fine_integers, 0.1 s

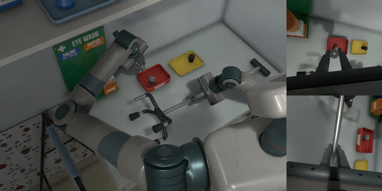R 546 -10 58, 26 45 -85, 87 28 41, 18. L 698 190 171, 31 -25 -92, 53 -75 38, 30. Base. Camera -206 353 1227, 57 -11 -81, -19 -98 0
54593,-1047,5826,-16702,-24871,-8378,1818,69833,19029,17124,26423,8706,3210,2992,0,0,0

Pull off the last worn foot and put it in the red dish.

54564,-1129,6061,-16727,-24976,-8324,36,72626,15453,14775,28016,7043,4349,2022,-1,-3,-3
